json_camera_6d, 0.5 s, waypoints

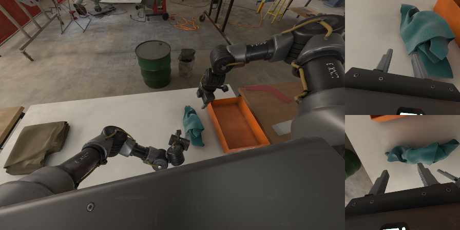R 170 -81 681, -3 38 92, 21 91 -37, 70. L 57 125 742, 20 -32 93, 95 30 -9, 47. Base. Head -12 58. Camera 778, 0 -53 -85
{"right": {"position": [0.170, -0.081, 0.681], "rotation": [0.978, -0.180, 0.107, 0.207, 0.907, -0.368], "gripper": 0.070}, "left": {"position": [0.057, 0.125, 0.742], "rotation": [0.251, -0.897, -0.364, 0.948, 0.303, -0.095], "gripper": 0.047}, "base": [0.000, 0.000, 0.000], "head": [-0.209, 1.011]}

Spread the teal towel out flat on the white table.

{"right": {"position": [0.170, -0.080, 0.680], "rotation": [0.978, -0.180, 0.107, 0.207, 0.907, -0.368], "gripper": 0.070}, "left": {"position": [0.073, 0.130, 0.742], "rotation": [0.395, -0.812, -0.429, 0.888, 0.457, -0.047], "gripper": 0.044}, "base": [0.000, 0.000, 0.000], "head": [-0.207, 1.011]}
